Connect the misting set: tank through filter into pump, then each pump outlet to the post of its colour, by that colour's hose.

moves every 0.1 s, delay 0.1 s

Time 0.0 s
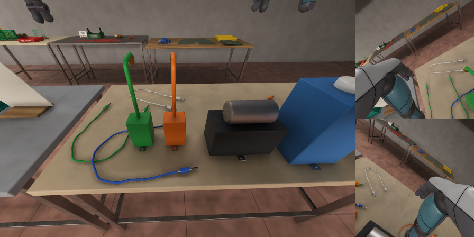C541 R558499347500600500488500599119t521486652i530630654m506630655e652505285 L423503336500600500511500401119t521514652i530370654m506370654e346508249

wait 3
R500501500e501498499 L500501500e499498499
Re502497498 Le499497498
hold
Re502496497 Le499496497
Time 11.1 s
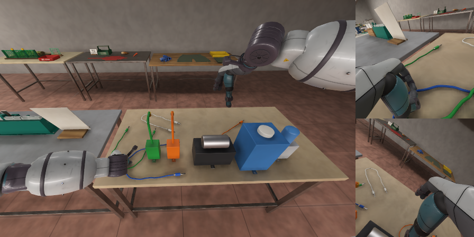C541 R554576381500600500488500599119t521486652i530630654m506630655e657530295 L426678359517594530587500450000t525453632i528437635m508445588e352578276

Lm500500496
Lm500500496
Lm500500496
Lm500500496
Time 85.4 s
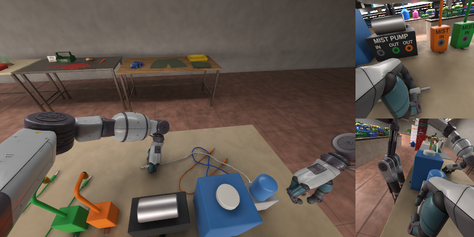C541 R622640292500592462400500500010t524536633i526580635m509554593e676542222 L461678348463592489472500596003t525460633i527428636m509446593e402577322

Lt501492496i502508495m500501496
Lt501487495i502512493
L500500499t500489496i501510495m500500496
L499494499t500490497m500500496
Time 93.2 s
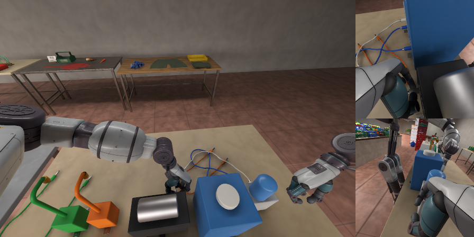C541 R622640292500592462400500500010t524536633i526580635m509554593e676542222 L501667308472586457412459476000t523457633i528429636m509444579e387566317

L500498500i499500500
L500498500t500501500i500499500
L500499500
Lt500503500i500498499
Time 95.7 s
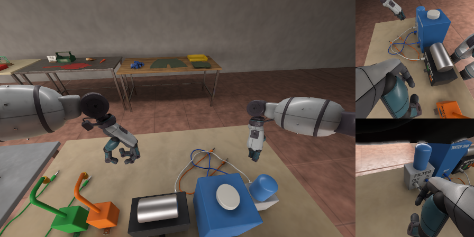C541 R608649351539592495444520420013t524534633i526582635m509554593e657557295 L443620322473586457412460476010t524463633i526420635m509446593e346538274

R470505531500481498500 L466499507e492500483
R470506530499481499500 L481502504
R470507530499481499500
R471505531500481498500 L500499501
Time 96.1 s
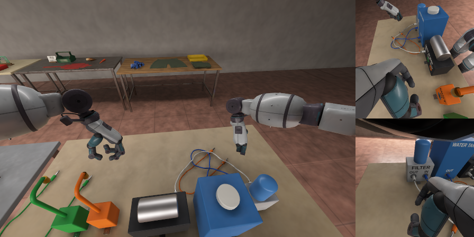C541 R595652365540591505469519407013t524534633i526582635m509554593e644560311 L428620325473586457412460476010t524463633i526420635m509446593e342539266

R471506529500481498500
R470507523500481499500e467502527
R469507516499481499500
R469507505497481499500
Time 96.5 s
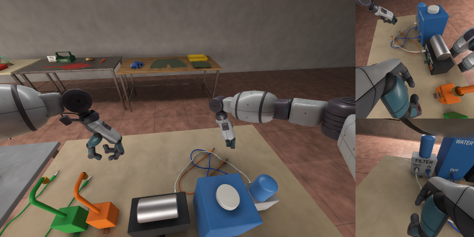C541 R582655378539591516497518402013t524534633i526582635m509554593e629562324 L428619325472586457412459476010t524463633i526420635m509446593e342539266

R468510493495481499500
R468512487495482498500
R468511483495482498500e476497515 L501499500
R468512481494482498500e472491517
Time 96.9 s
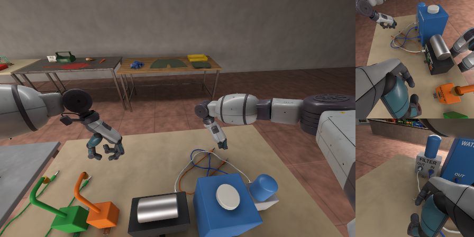C541 R568658377535591520525512404013t524534633i526582635m509554593e618565331 L428619325472586457412459476010t524463633i526420635m509446593e342539266

R468511482494482498500e472496516
R471515484495484498500e474506512
R477517487496487498500
R485516492497491498500
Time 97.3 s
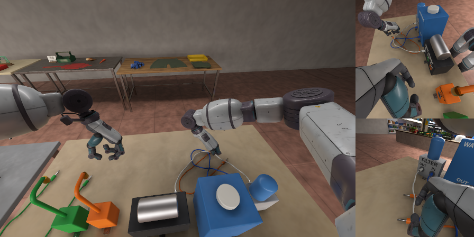C541 R555664369533592522550503413013t524534633i526582635m509554593e607564338 L428620325472586457412459476010t524463633i526420635m509446593e343539266

R492517494
R497511497500498500500
R499503500
hold
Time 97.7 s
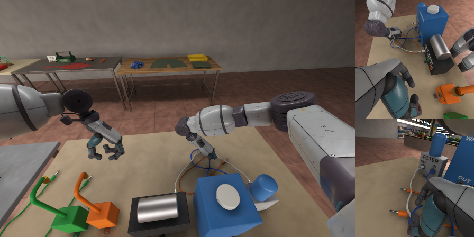C541 R550671367533592522557500418013t524534633i526582635m509554593e601568339 L428619325472586457412459476010t524463633i526420635m509446593e342539266

hold
R508501506
R515502513
R518504516499501500500
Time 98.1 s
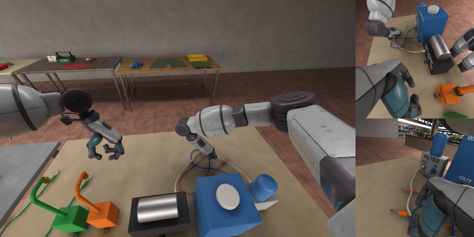C541 R551671368532592523558500418013t524534633i526582635m509554593e602568339 L428619325472586457412459476010t524463633i526420635m509446593e342539266

R518506515
R518507515
R518507515e504498499
R518508515
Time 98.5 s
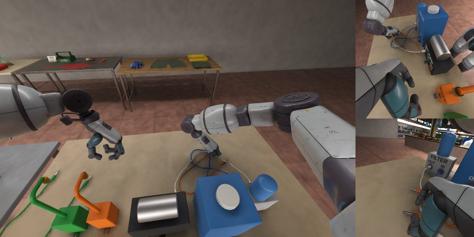C541 R559673375532592521557499418013t524534633i526582635m509554593e604568338 L428619325472586457412459476010t524463633i526420635m509446593e342539266

R516509514
R510510509
R503510503
R499507500
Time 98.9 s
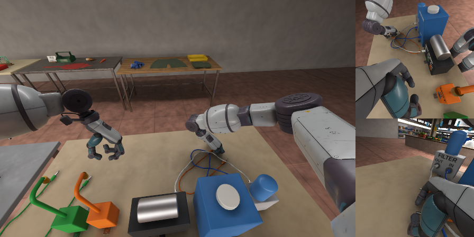C541 R565677380532592521557499418013t524534633i526582635m509554593e605569338 L428619325472586457412459476010t524463633i526420635m509446593e342539266

R498503499
R494502495t500500501
R489502490m499501500
R486502488t499500501
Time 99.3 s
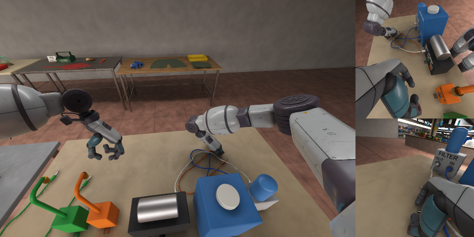C541 R564679379532592522557499418012t525535633i526582635m509554593e604570338 L428619325472586457412459476010t524463633i526420635m509446593e342539266

R484502487
R485502487i500500501m500500501
R487502489t498500501i500499501
R491503492t499504500i501496500e495500502
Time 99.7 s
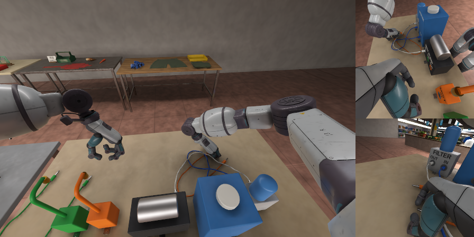C541 R558679374532592522557500418012t525535633i526581635m508555592e603571338 L428619325472586457412459476010t524463633i526420635m509446593e342539266

R495504495i501495500
Ri500495500
R499503499i500496501
Rt498501501i500496501
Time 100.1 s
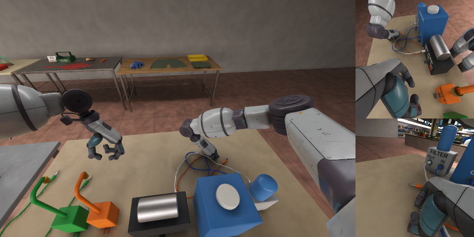C541 R556679372532592522557500418006t526539632i527576635m508554593e601571339 L428619325472586457412459476010t524463633i526420635m509446593e342539267

Rt498502501i500496501
R499503500t498503500i500495500
Rt499504500i501495500
Ri501495500
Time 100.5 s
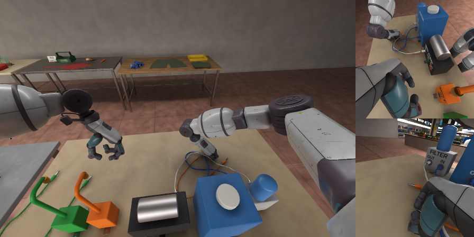C541 R556679372532592522557500418002t525541633i527572635m508554593e601571339 L428619325472586457412459476010t524463633i526420635m509446593e342539267

Rt499503501i501496500
Rt498503501i500496500
Rt499499501i499500500
R501501499t499504499i500495498m500500498
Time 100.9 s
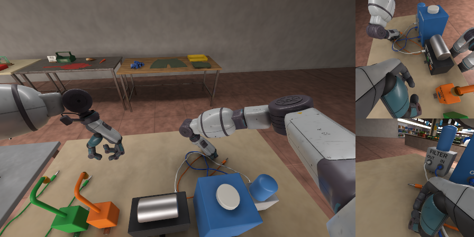C541 R556679372532592522557500418000t525544633i528567635m508554593e601571339 L428619325472586457412459476010t524463633i526420635m509446593e342539266

R501500499t500509496i502490495m500499496
Rt501514494i503487492
Ri502489493m500500496
Rt501512495i502491495m500500496
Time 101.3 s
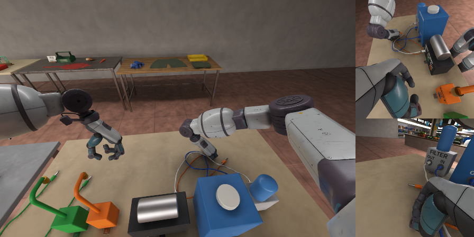C541 R556679372532592522557499418000t525547632i529561633m508554590e601571338 L428619325472586457412459476010t524463633i526420635m509446593e342539266

Rt501511496m500500496
Rt500507497i500494497m500500496
Rt501505498i501495498m500500496
Rt501506498m501500496
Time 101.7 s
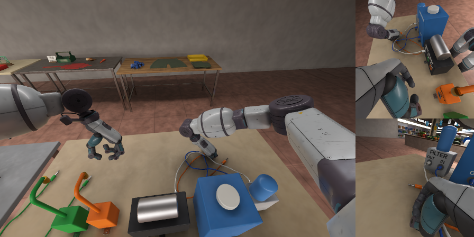C541 R556678372532592522557499418000t524548632i528562634m508554585e601571339 L428619325472586457412459476010t524463633i526420635m509446593e342539266

Ri501494497m501500496
Rt501505498i501496498m500500498
R500500500t500498499i499505500m500500504
Rt500490501i498516501m500499509
